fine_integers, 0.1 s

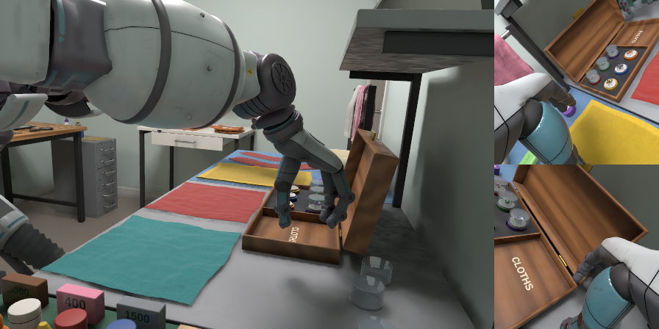R 742 -251 877, 0 1 -100, 93 37 0, 65, tips 21 15 153, 30 101 155, 6 101 155. L 678 376 966, 0 0 -100, -77 64 0, 119, tips 22 14 152, 30 -130 154, 6 -130 154. Camera 648 -844 1096, -3 98 -22, 100 5 6
74215,-25069,87661,-17605,-25964,-66,6544,2121,1508,15348,3020,10104,15511,563,10079,15482,67810,37551,96633,-13289,28429,2,11900,2156,1352,15195,2991,-12966,15358,581,-13018,15446

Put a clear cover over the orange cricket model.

74721,-29377,87461,-17943,-25732,-67,6573,2144,1510,15348,3016,10125,15512,567,10088,15478,67837,37559,96657,-13289,28426,16,11900,2156,1352,15195,2991,-12966,15357,581,-13018,15446
